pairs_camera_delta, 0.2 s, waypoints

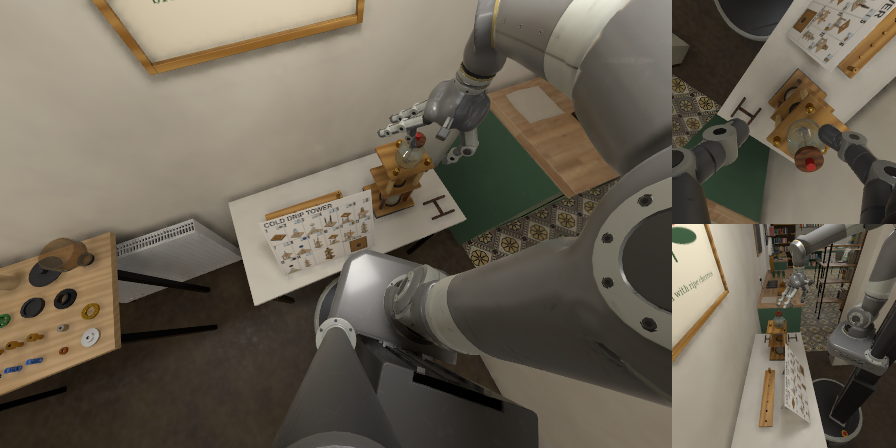R 238 -187 564, 0 36 93, -84 -50 20, 69, tips 0 -47 176, 30 125 157, 0 45 178, -30 122 160. Base. Head 17 69. Camera 996, 0 -36 -93

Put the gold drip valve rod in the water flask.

done
